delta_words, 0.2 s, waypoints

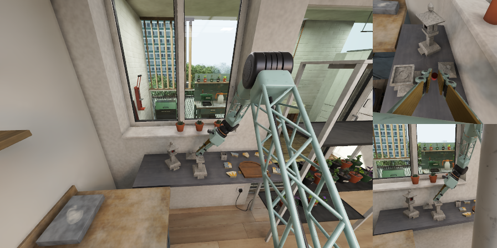R 104 636 815, -60 79 10, 16 -1 99, 21. Camera 751, 0 43 90, 100 0 0

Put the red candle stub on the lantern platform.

R right 8 up 33 near 10 tipnear 1 cw 14 tipright 1 close 8
